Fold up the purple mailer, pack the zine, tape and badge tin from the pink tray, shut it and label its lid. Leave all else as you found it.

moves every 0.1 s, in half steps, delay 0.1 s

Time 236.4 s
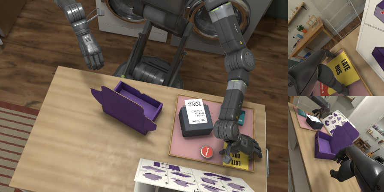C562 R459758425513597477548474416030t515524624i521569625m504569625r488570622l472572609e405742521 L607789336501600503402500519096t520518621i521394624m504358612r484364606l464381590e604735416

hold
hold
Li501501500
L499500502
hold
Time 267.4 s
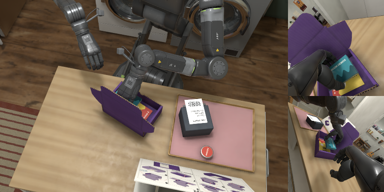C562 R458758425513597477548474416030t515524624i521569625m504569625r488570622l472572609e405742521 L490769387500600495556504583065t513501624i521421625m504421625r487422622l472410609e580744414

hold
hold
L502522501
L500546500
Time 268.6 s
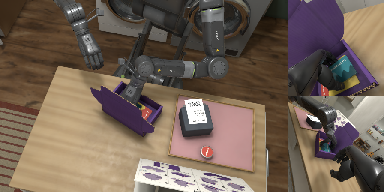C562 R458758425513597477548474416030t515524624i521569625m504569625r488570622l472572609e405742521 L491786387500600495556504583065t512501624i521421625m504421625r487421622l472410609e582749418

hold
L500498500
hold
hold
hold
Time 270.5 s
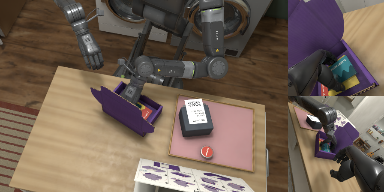C562 R458758425513597477548474416030t515524624i521569625m504569625r488570622l472572609e405742521 L490786387501600495556504583082t513508624i521411626m504412626r487411622l473407608e582749418

Lt502495501m500494500l499497499
Lt501494500m500496499
hold
L502494501
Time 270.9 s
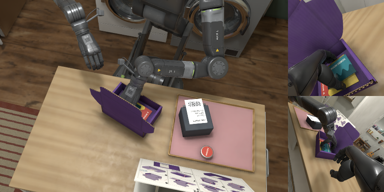C562 R458758425513597477548474416030t515524624i521569625m504569625r488570622l472572609e405742521 L490786387501600495556504583084t515503625i521405625m504404625r487404622l472404607e582749418

L502488501
L502464501m500500501
L502432501m500502500
L502410501m500502500
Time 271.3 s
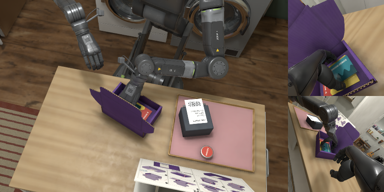C562 R458758425513597477548474416030t515524624i521569625m504569625r488570622l472572609e405742521 L491781387500600495555504583083t515502624i521405625m504403625r487404622l472404606e582749418

L502406501
L502428501
L502462501
L502490501
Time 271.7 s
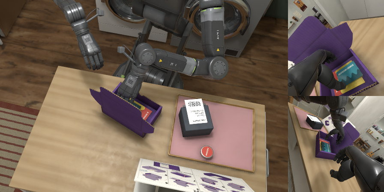C562 R458758425513597477548474416030t515524624i521569625m504569625r488570622l472572609e405742521 L491765387500600495556504583083t515502624i521405625m504404625r487404622l472404606e580743413

hold
hold
L537486499500504500500t500496500i500503500m500504500r500503500l500503501
L575474496500508500500t500495500i500502500m500502500r500505500l500504502e576476499
L603476484500510500500t500483501i499508501m500505500e606466505
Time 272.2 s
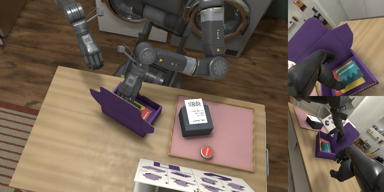C562 R458758425513597477548474416030t515524624i521569625m504569625r488570622l472572609e405742521 L492764387501600495556503583081t515501624i521405625m504405625r487405622l472405607e581743413

L607488471500512500500t500498500i500501500m500501500l500501500e615462513
L607496464501512498500t500489500i500506500m500504500
L605498460501512498500t500506499i500499499m500501500
L602498454501512498500
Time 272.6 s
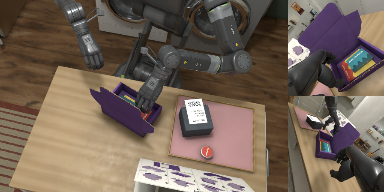C562 R459758425513597477548474416030t515524624i521569625m504569625r488570622l472572609e405742521 L513761382501600495563503578067t515492625i521410626m504409625r487409622l472408608e604735415

L598500448502512501500
L596498442502512501500t500503500
L593498438500512500500
L591498434500512500500
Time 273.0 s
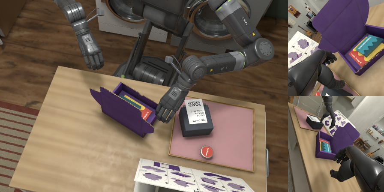C562 R459758425513597477548474416030t515524624i521569625m504569625r488570622l472572609e405742521 L534762372500600496569503572072t515496624i521410625m504410625r487409622l472407608e622725422

L590500433500512500500
L586500431501512498500
L583498431499512497500
L585496429498512499500
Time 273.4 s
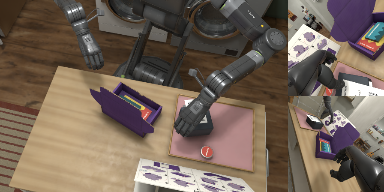C562 R459758425513597477548474416030t515524624i521569625m504569625r488570622l472572609e405742521 L552762358500600497575502566072t515497624i521410625m504410625r487409622l472407608e629717426

L585498429500512500500
L586498428500512500500
L578500432501512498500
L548498458499508497500
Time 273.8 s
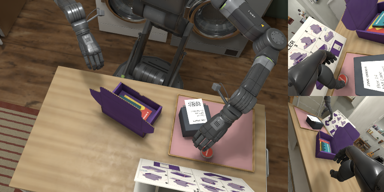C562 R459758425513597477548474416030t515524624i521569625m504569625r488570622l472572609e405742521 L570762343500600497581502559072t515497624i521410625m504410625r487409622l472407608e628717424

L516498487
hold
L501496503498500499500
hold
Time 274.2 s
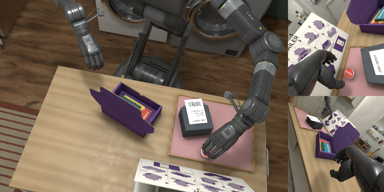C562 R459758425513597477548474416030t515524624i521569625m504569625r488570622l472572609e405742521 L576762338501600497583501556072t515497624i521410625m504410625r487409622l472407608e626718422

L499498502
hold
hold
L495496504
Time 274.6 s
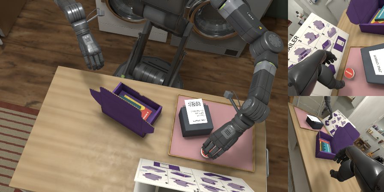C562 R459758425513597477548474416030t515524624i521569625m504569625r488570622l472572609e405742521 L577762338501600497583501556072t515497624i521410625m504410625r487409622l472407608e626718422

hold
hold
hold
L499504502500514500500t500499500i500501500m500501500r500501500l500501501
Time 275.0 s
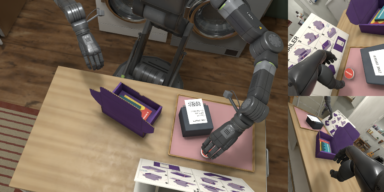C562 R459758425513597477548474416030t515524624i521569625m504569625r488570622l472572609e405742521 L576762338501600497583501556072t515497624i521410625m504410625r487409622l472407608e626718422

L496510502500528500500
L496514502500534500500
L496514502500534500500
L496516502499534502500
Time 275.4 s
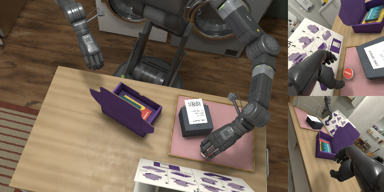C562 R459758425513597477548474416030t515524624i521569625m504569625r488570622l472572609e405742521 L576764338500600497591501540071t515496624i521410625m504411625r487410622l472408608e623720420

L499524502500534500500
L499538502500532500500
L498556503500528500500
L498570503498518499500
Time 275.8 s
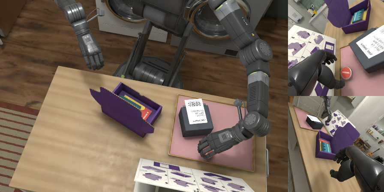C562 R459758425513597477548474416030t515524624i521569625m504569625r488570622l472572609e405742521 L576771338498600497598502518071t515496624i521410625m504411625r487410622l472408608e616723416

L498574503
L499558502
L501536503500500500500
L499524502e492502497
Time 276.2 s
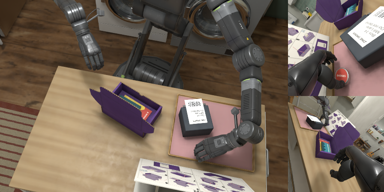C562 R459758425513597477548474416030t515524624i521569625m504569625r488570622l472572609e405742521 L575784338499600496599502513071t515497624i521410625m504411625r487410622l472408608e610728415

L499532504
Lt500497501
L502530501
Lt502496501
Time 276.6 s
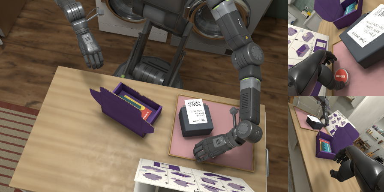C562 R458757426513596477548474416030t515524624i521569625m504569625r488570622l472572609e405742521 L575784338501600495599500513073t513498624i521410625m504411625r487410622l472408608e610727414

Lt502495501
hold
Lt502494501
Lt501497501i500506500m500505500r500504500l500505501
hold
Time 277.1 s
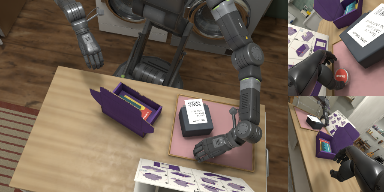C562 R458758426513596477548474416030t515524624i521569625m504569625r488570622l472572609e405742521 L575784338501600495599499513072t514498624i521411625m504411625r487410622l472409608e610727414

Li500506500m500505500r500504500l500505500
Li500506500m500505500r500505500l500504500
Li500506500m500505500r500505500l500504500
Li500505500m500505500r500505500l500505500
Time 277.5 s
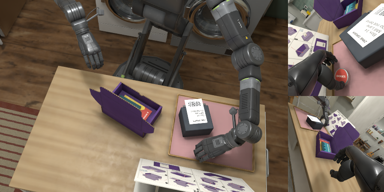C562 R458758426513596477548474416030t515524624i521569625m504569625r488570622l472572609e405742521 L575784338501600495599499513065t514498624i521419625m504418625r487416622l473416609e610727414

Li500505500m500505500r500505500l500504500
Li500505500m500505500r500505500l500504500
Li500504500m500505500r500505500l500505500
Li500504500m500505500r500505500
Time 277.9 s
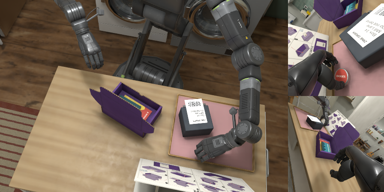C562 R458757426513596477548474416030t515524624i521569625m504569625r488570622l472572609e405742521 L575784338501600495599499513058t514498624i521426625m504424625r487422622l473422609e610727414

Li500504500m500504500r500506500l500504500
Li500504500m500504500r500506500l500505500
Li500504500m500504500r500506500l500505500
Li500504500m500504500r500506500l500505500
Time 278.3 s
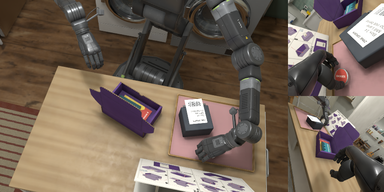C562 R458757426513596477548474416030t515524624i521569625m504569625r488570622l472572609e405742521 L575784338501600495599499513053t514498624i521431625m504430625r487430622l473428609e610727414

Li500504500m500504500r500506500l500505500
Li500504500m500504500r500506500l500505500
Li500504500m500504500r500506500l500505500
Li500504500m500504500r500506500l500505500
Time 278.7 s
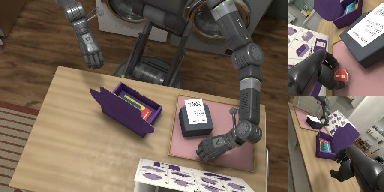C562 R458757426513596477548474416030t515524624i521569625m504569625r488570622l472572609e405742521 L575784338501600495599499513048t514498624i521436625m504435625r487437622l472434609e610727414

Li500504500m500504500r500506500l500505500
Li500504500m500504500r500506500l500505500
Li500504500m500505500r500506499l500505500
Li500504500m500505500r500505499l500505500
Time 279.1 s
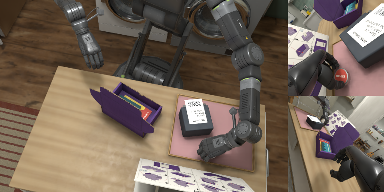C562 R458757426513596477548474416030t515524624i521569625m504569625r488570622l472572609e405742521 L575784338501600495599499513042t513498624i521441625m504440625r487445622l472440609e610727414

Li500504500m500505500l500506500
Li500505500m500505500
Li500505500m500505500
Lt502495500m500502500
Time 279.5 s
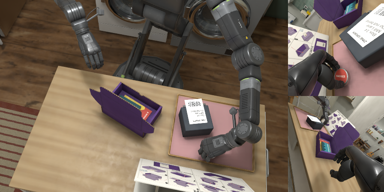C562 R458757426513596477548474416030t515524624i521569625m504569625r488570622l472572609e405742521 L575784338501600495599499513037t513497624i521445626m504446625r487449621l472447609e610727414

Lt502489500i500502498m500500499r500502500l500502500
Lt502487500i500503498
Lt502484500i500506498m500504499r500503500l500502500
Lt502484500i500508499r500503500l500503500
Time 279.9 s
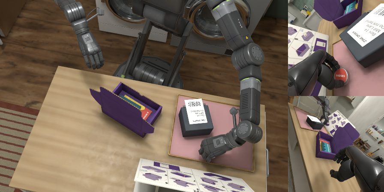C562 R459757426513596477548474416030t515524624i521569625m504569625r488570622l472572609e405742521 L576784338501600495599499513035t513495624i521445625m504447625r487450621l472449609e610727414

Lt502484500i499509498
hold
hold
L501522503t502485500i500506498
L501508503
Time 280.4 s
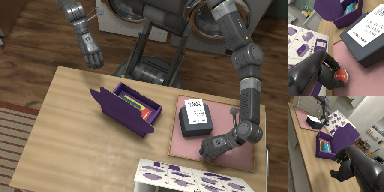C562 R458757426513596477548474416030t515524624i521569625m504569625r488570622l472572609e405742521 L575784338501600495599500513034t513496624i521446626m504448625r487453621l472451609e610727414

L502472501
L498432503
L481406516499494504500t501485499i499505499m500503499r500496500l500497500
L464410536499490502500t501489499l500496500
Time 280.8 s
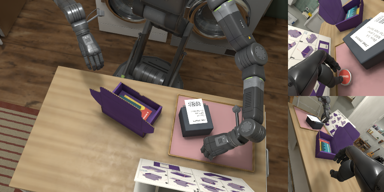C562 R459758425513597477548474416030t515524624i521569625m504569625r488570622l472572609e405742521 L575776338499600496599501513016t515482624i521452624m504451624r487453621l472451609e612725414

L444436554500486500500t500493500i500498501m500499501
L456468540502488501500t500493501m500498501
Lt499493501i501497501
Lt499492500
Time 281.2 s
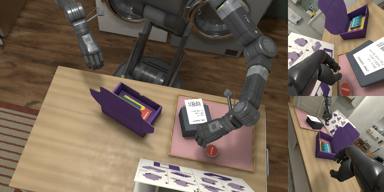C562 R459758425513597477548474416030t515524624i521569625m504569625r488570622l472572609e405742521 L567766346500600496598501521007t515472624i521451625m504450625r487449621l472447609e621722419

L500498500500500500500t500492500i500497500m500495500r500495500l500497500
L507498497500498500500t500501500i500488501m500489500r500489500l500489500
L519502494500496500500t500508500i500484501m500483501r500484501l500485500
L527504489500496500500t500515500i500483500m500482500r500483500l500482500
